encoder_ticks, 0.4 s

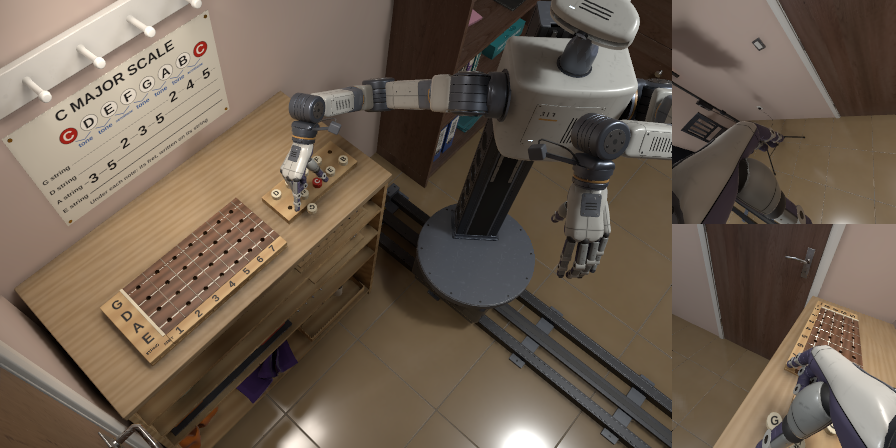R joints -41 34 81 112 80 -83 9, 239 -607 118, 24 33 -91, 82 -57 1, 72, tips 15 -12 123, 15 106 124, 6 44 75, -10 40 66, -22 39 60. L joints 124 0 -83 71 -95 96 -109, 534 -104 431, 0 0 -100, -100 0 0, 96, tips 15 12 123, 21 -106 124, 4 -106 125, -13 -107 122, -28 -104 102. Torso joints 694. Base. Camera 1081 -513 1400, -51 -2 -86, -5 100 1
1579,2439,2967,3325,2955,1100,2146,72,15,-12,123,15,106,124,6,44,75,-10,40,66,-22,39,60,3461,2049,1105,2859,968,3138,806,96,15,12,123,21,-106,124,4,-106,125,-13,-107,122,-28,-104,102,694,0,0,2048

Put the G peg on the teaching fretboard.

1561,2425,2984,3327,2949,1103,2146,72,15,-12,123,16,106,124,6,44,75,-10,41,67,-21,40,61,3461,2049,1104,2860,968,3138,806,96,15,12,123,21,-106,124,4,-106,125,-13,-107,122,-28,-104,102,694,0,0,2048
